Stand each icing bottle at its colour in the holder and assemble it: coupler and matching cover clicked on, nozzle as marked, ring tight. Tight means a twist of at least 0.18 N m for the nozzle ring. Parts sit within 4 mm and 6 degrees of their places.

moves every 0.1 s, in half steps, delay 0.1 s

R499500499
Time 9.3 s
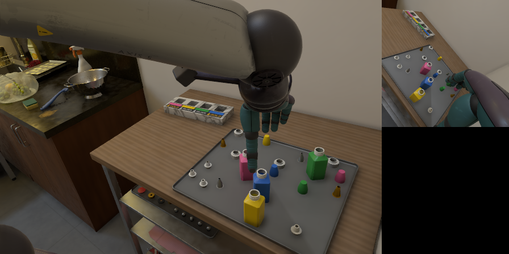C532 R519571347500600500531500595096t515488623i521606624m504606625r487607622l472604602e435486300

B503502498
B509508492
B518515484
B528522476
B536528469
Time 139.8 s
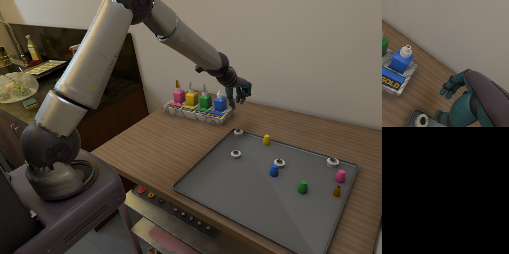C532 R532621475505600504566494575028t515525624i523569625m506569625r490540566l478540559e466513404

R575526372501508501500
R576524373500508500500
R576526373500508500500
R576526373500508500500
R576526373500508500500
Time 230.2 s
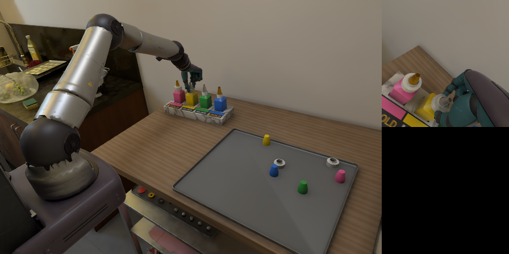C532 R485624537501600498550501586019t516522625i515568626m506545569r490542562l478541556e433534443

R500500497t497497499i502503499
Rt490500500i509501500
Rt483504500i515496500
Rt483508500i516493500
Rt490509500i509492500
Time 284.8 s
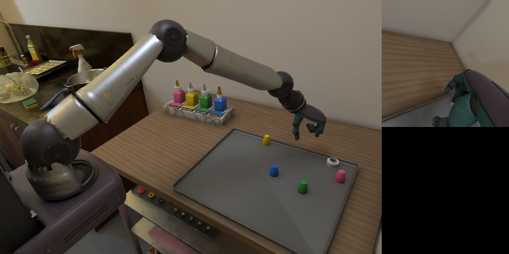C532 R585635432500600500600500504034t515513625i515581625m506543574r491540566l479539560e483543411

R571546416
R549540441
hold
R508510486
hold
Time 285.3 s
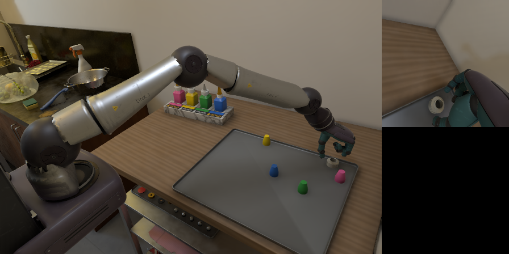C532 R597643418499600500600501497034t515513625i515581625m506543574r491540566l479539560e490553405

hold
hold
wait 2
R496496501
hold
hold
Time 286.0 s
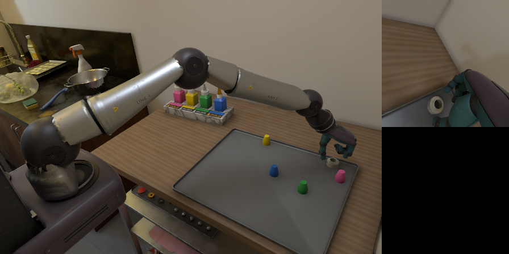C532 R597643418500600500600500497034t515513625i515581625m506543574r491540566l479539560e490553405

hold
R497500500t500501500i500499501
R499510499t500505500i500495501
R500522500500502500500i500495500
R501530499t500505500i500494500
R500530500t500505500i500493500
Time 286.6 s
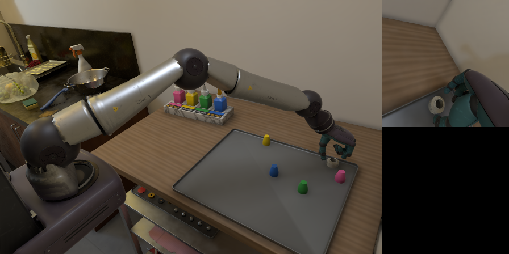C532 R597645418500600500600500496027t515517625i515576626m506543574r491540566l479539560e491555405

R499524499t500505500
R497514500t500505500i500493500
Rt500505500i500493500
Rt500505500i500493500
Rt501504499i501494499l500500499
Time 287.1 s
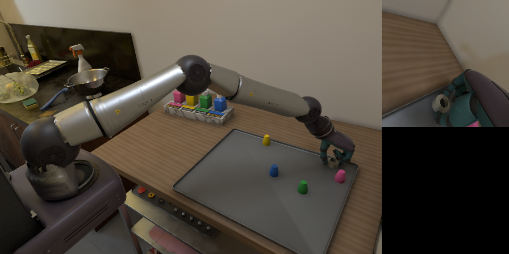C532 R598649418500600500600500496018t515523625i515569626m506543574r491540566l479539560e491558405

Rt501509498i502489497m500500497r499501498l500500498
Rt501515496i502484495r500500497l500500497
Ri502485495m500500497r500500497
R496498501t501515496m500500497r500500497l501500497
R489486511m500500497r500500497
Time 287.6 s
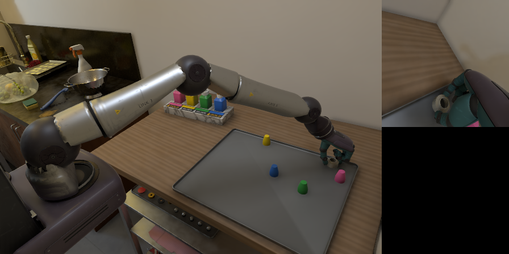C532 R597649418500600500600500496017t515524624i515567625m506543571r490540563l479539557e491558405

R476472527501498499500m500500497r500500497l501501498
R455458552501492499500m500500497r500500497l500500498
R436452574500486500500
R422450592500480500500m500500497r500501497l500500498e447430549
R415452599500474500500
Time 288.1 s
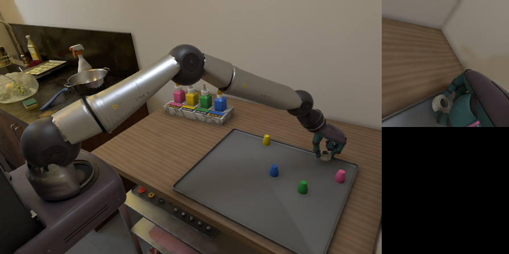C532 R590643427500600500600500500017t515524624i515567625m507543567r491540559l479539554e485548411

R414452600500472500500m500500497l500501498
R414454600499472501500
R414454603499470501500m500501498r499501499l500501499
R414454603500470500500
R414454603500470500500
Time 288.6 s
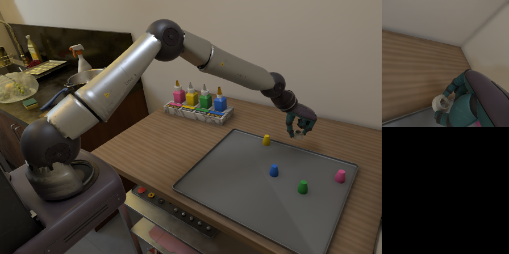C532 R574634448500600500598500520017t515524624i515567625m507544563r490541557l478541551e474535418

R412454602500472500500m500501500r500502499l500501499
R412454602500472500500
R412454602500472500500
R414454600500470500500
R415454602501470501500
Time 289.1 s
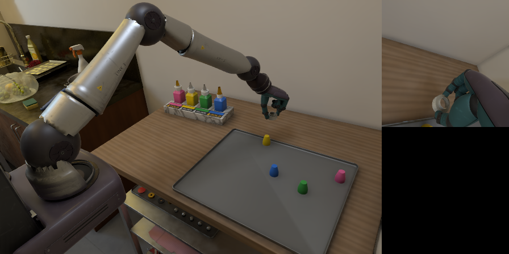C532 R557625469501600500592500539017t515524624i515567625m507545563r490543556l478542550e464526422

R414454603500470503500
R415454602499472501500
R414454603500472500500
R414454600500470500500
R414454600501470501500
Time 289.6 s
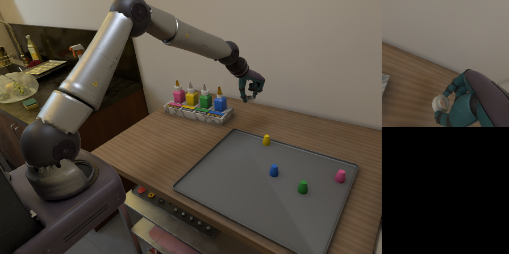C532 R539616490500600499582500557017t515524624i515567625m507545563r490543556l478542550e456522424

R414456600501470501500
R414460603501472501500
R417468600500474500500
R429494584500480500500
R444518563
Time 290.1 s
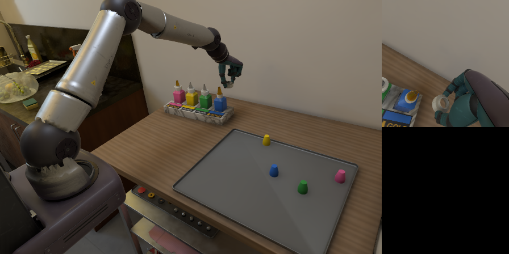C532 R523608511500600499570500572017t515524624i515567625m507545563r490543556l478542550e450523429

R467524537
hold
hold
hold
hold
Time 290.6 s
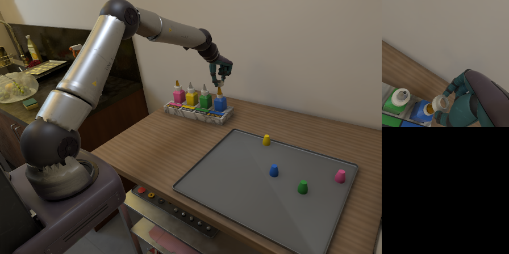C532 R517612517500600499567501574017t515524624i515567625m507545563r490543556l478542550e449525431

hold
hold
R501500496
R503500494
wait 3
R496508496499500499500
R494520494496500499500
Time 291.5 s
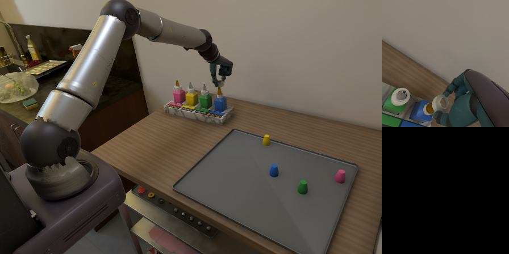C532 R517612517500600499567501574017t515524624i515567625m507545563r490543556l478542550e449525431

R493532496494500497500
R497538497
R497538497
R500536497
R500528497
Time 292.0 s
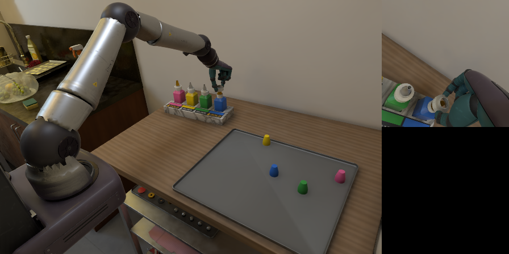C532 R516619517501600497567502574017t515524624i515567625m507545563r490543556l478542550e448529434

R500522497
hold
hold
hold
hold
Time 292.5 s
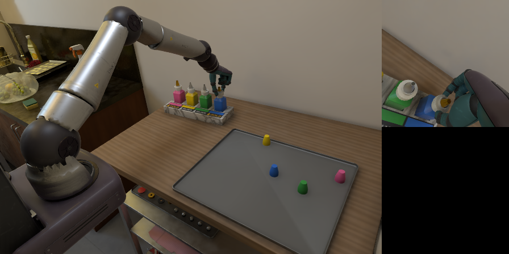C532 R516622517501600497567502574018t515524624i515567625m507545563r490543556l478542550e449530435

R500500497t501506499i501494499m500500501r500500501l500500501
Rt500496500i500504500m500500502r500499502
Rt498496500i502505500m500500503l500499502
Rt492498500i508503500r500499502l501499502
Rt485503500i514497500m500500502r500500502l501499502
Rt483507500i516492500m500500502r500500502
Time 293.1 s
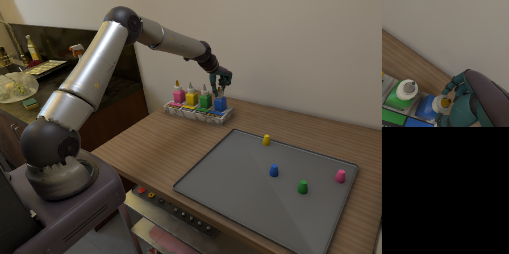C532 R516623517501600497567502574022t507521624i523571625m507545566r490542558l478541553e449530435

Rt488509500i511491500l500500501
Rt498510500i503491499m500500502r500500501l500500501
Rt506512500i495489498r500500501
Rt510513499i492487497
Rt511508500i493490497r500500501
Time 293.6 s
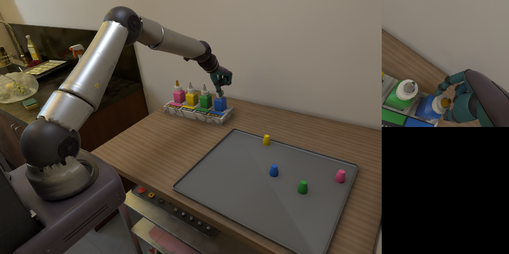C532 R516623517501600497567502574007t498531625i532561625m507545568r490542560l478540554e449530435

Rt511507500l500500501
Rt512507499i493491496
Rt512508498i492491496m500500501
Rt513509498i491491496
Rt513510497i491490496
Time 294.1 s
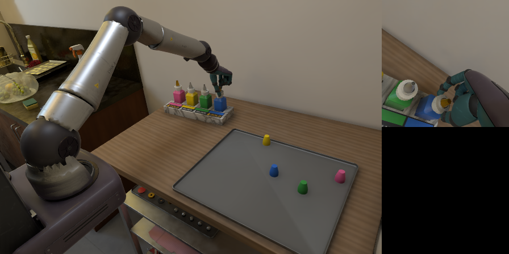C532 R516623517501600497567502574014t505526625i526564626m507545569r490542561l478540555e449530435

Rt512511497i492489496
Rt511513496i494488496
Ri496488496r500500501
Rt502500500i497501500
Rt500497500i499504500l501500500
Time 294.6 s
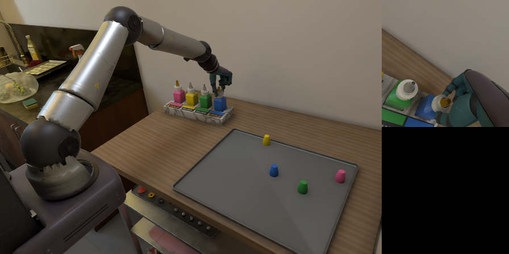C532 R516623517501600497567502574018t515523625i515567625m507545569r490542562l478540555e449530435

Rt499496500i500504500
Rt494498500i505502500
Rt488501500i512499500
Rt483506500i516494500
Rt485509500i514492500
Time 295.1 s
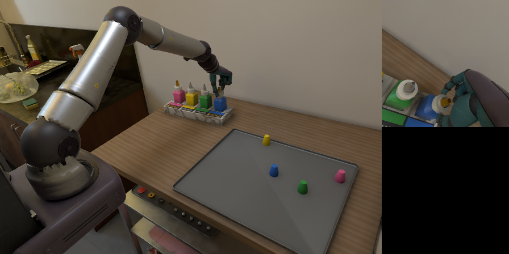C532 R516623517501600497567502574021t503521625i526569626m507545569r490542562l479541555e449530435

Rt493510499i506491499
Rt504512499i498489498
Rt510513499i493487497
Rt512508500i493489497
Ri493490497
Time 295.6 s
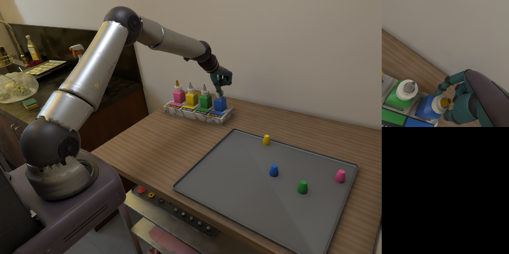C532 R516623517501600497567502574007t499531624i532561626m507545569r490542562l479541555e449530435

Rt511507500i492491497
Rt512507499i492491496
Rt513508498i492491496
Rt514509497i492490495
Rt513511497i492490496
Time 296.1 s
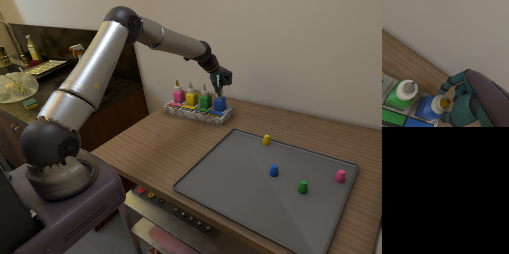C532 R516623517501600497567502574015t506525625i524565626m507545569r490542562l479541555e449530435

Rt512512497i493489496
Rt510513497i495488497
Rt504500500i496500500
Rt501498499i498503500
Rt500495500i500504500
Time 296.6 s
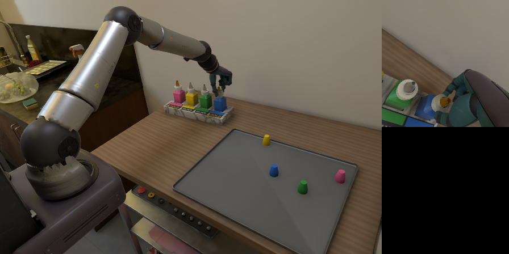C532 R516623517501600497567502574020t515522625i515569626m507545569r490542562l479541555e449530435

Rt497497500i503503500
Rt491500500i510500500
R500500497t484505500i515495500
Rt483509500i515492500
Rt490509500i509491500
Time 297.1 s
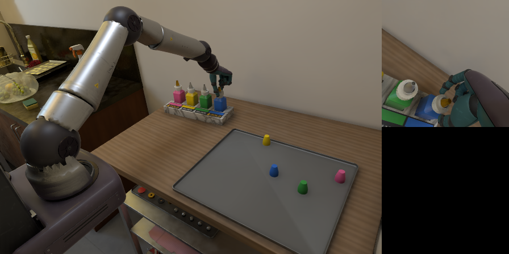C532 R516623517501600497567502574018t499523625i530567626m507545569r490542562l479541555e449530435

Rt500511500i501490499
Rt508513499i494488497
Rt510513499i492487496
Rt511507500i493490497
Rt511506500
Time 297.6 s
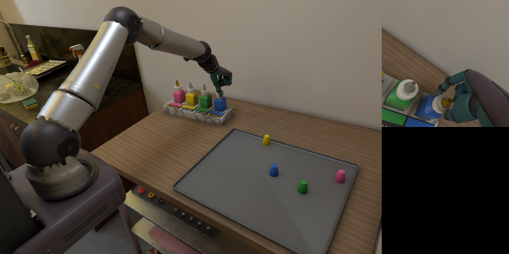C532 R516623517501600497567502574007t498531625i531561626m507545569r490542562l479541555e449530435

Rt513507499i493491496
Rt513508498i492491496
Rt514508498i491491496
Rt513510497i491490496
Rt513511497i492489496
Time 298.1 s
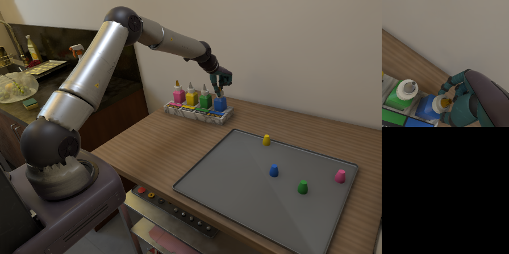C532 R516623517501600497567502574016t507525625i523566626m507545569r490542562l479541555e449530435

Rt512513497i494488496
hold
Rt502499499i497501499
Rt500496499i499504500
Rt498496500i500504500
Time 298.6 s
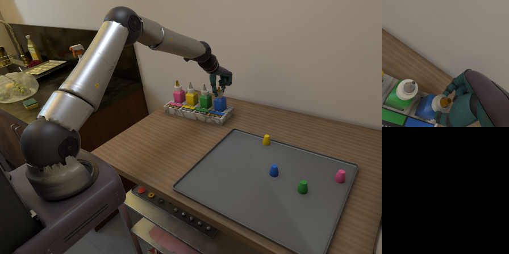C532 R516623517501600497567502574021t515521624i515569625m507545569r490542562l479541555e449530435

Rt493498500i506502500
Rt486503500i513498500
Rt483508500i517493500
Rt487510500i513491500
Rt496510500i505490499
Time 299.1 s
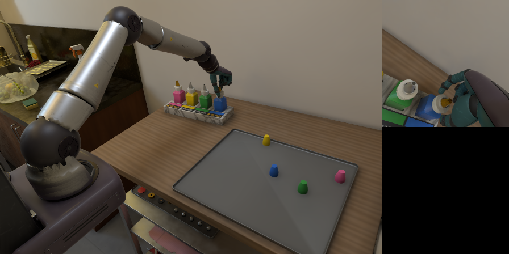C532 R516623517501600497567502574015t497525625i532565626m507545569r490542562l479541555e449530435

Rt505512500i496489498
Rt510513499i492487497
Rt511508500i493490497
Rt511507500i493491497
Rt512507499
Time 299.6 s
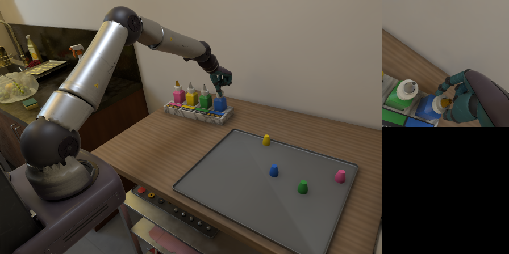C532 R516623517501600497567502574008t499530625i531561626m507545569r490542562l479541555e449530435

Rt512508498i492491496
Rt513508498i492491496
Rt513509498i491491496
Rt513511497i492490496
Rt512512497i493489496
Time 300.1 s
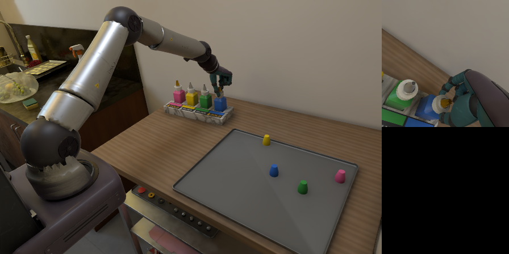C532 R516623517501600497567502574017t508524625i521566626m507545569r490542562l479541555e449530435

Rt511514496
Rt504500499i497500499
Rt501497500i499503500
Rt500496500i500504500
R500498497t496498500i504503500
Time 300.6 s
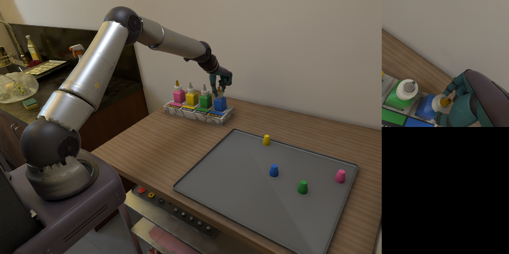C532 R516623517501600497567502574022t515521625i515570625m507545569r490542562l479541555e449530435

Rt489501500i511499500
Rt483505500i515494500
Rt484508500i515492500
Rt491509500i507491500
Rt501511499i499490498
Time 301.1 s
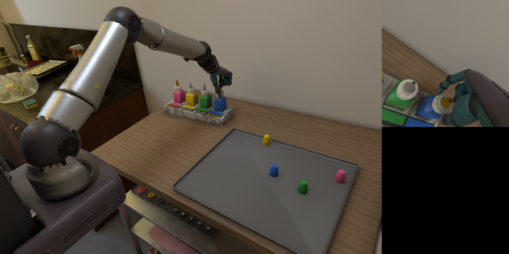C532 R516623517501600497567502574014t496526625i534564626m507545569r490542562l479541555e449530435

Rt509514499i493487497
Rt510512499i492488497
Rt511507500i493491497
Rt512506500
Rt512507499i493491496
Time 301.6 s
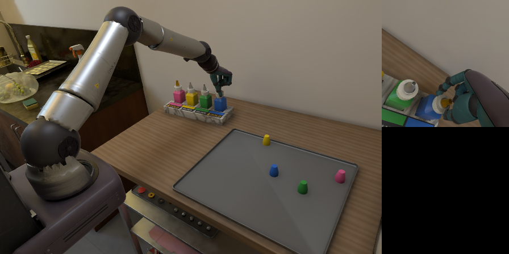C532 R516623517501600497567502574009t500530625i530562626m507545569r490542562l479541555e449530435

Rt513508498i493491496
Rt513509497i492491496
Rt513510497i492490496
Rt513511497i493489496
Rt511513497i494488496
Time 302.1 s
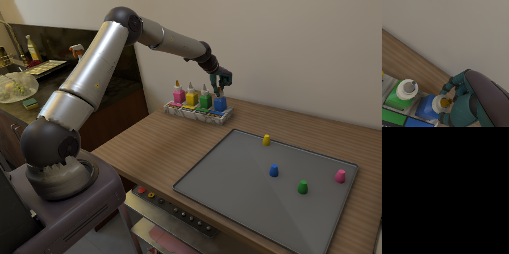C532 R516623517501600497567502574017t510524625i520566625m507545569r490542562l479541555e449530435

Rt509514497
Rt502499500i497502500
Rt500496499i499505500
Rt497496499i502504500
R500498497t491499500i508501500
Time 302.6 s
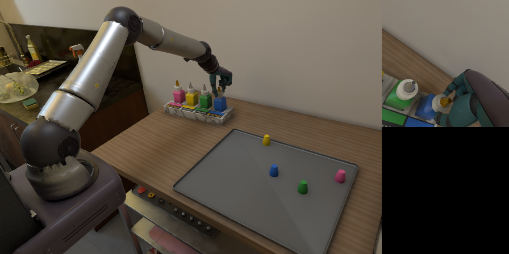C532 R516623517501600497567502574023t515520624i515571625m507545569r490542562l479541555e449530435

Rt485504500i514497500
Rt483508500i516493500
Rt489509500i511491500
Rt498510500i503490499
Rt507512500i496488498
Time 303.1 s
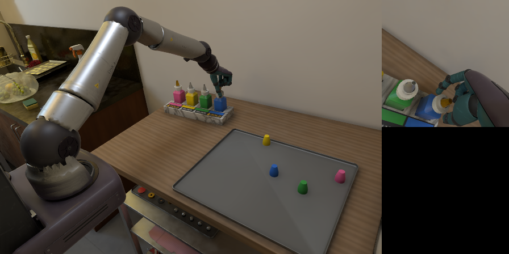C532 R516623517501600497567502574010t496528625i533562625m507545569r490542562l479541555e449530435

Rt510513499i492487497
Rt511508500i493490497
Ri493491497
Rt512507499i493491496
Rt512507498i492491496
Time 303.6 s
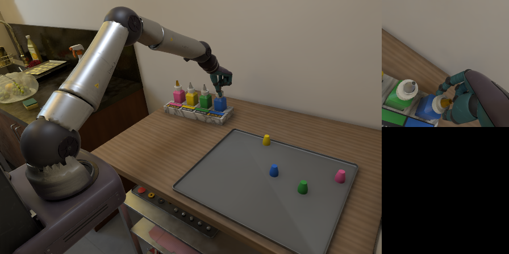C532 R516623517501600497567502574009t500530625i530562626m507545569r490542562l479541555e449530435

Rt513508498i491491496
Rt513509497i491490496
Rt513511497i493490496
Rt512513496i495488496
Ri497488496
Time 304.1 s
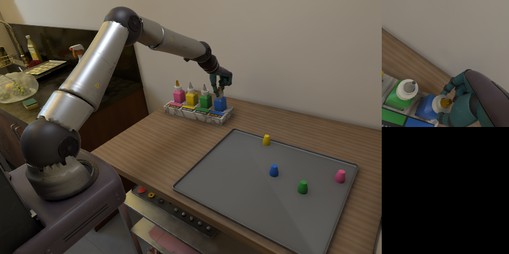C532 R516623517501600497567502574018t512523625i518567626m507545569r490542562l479541555e449530435

Rt503499500i497501500
Rt501497500i499504500
Rt500496500i500504500
R500498497t495498500i505502500
Rt487501500i511499500
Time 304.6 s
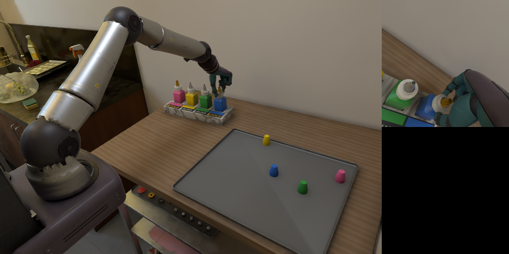C532 R516623517501600497567502574023t514520625i517571625m507545569r490542562l479541555e449530435

Rt482506500i516494500
Rt485509500i514492500
Rt494510499i506491499
Rt504512499i498489498
Rt510513499i493487497
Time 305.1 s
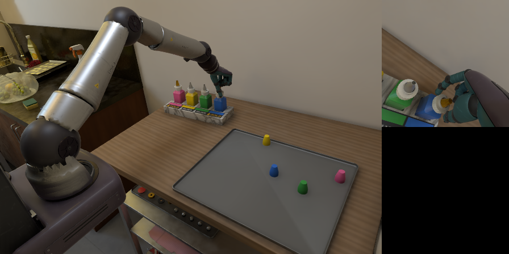C532 R516623517501600497567502574007t497531624i533561625m507545569r490542562l479541555e449531435

Rt511508500i493489497
Rt511506500i493490497
Rt511506500i492491497
Rt512507499i492491496
Rt512508498i491491496
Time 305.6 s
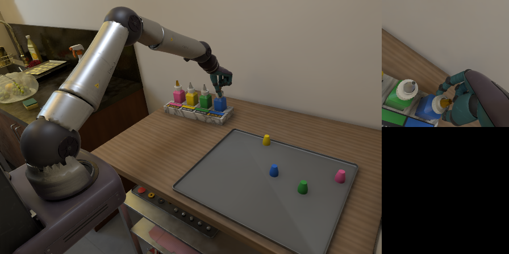C532 R516623517501600497567502574011t502528625i528563626m507545569r490542562l479541555e449530435

Rt513509498i492491496
Rt513511497i493490496
Rt512512497i494489496
Rt510513496i495488496
Rt504500499i495500499
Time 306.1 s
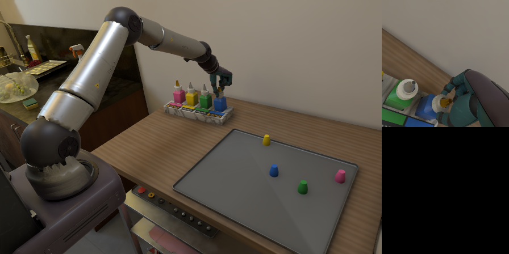C532 R516623517501600497567502574018t513524625i517567625m507545569r490542562l479541555e449531435

Rt502497500i498503500
Rt500496500i499505500
R500498497t498497500i503503500
Rt490500500i509500500
Rt484505500i515495500
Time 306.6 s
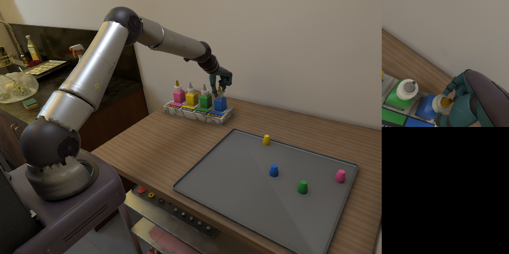C532 R516623517501600497567502574024t512519625i518571625m507545569r490542562l479541555e449531435

Rt483508500i516492500
Rt490509500i509491500
Rt500511500i501490499
Rt508513499i494488497
Rt510513499i492487497
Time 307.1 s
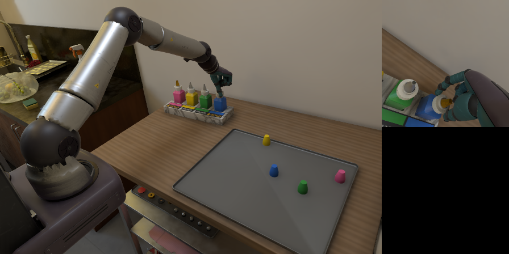C532 R516623517501600497567502574007t497531625i533561625m507545569r490542562l479541555e449531435

Rt511507500i493490497
Rt512506500i493490497
Rt512506499i492491496
Rt513507498i492491496
Rt513509498i492491496
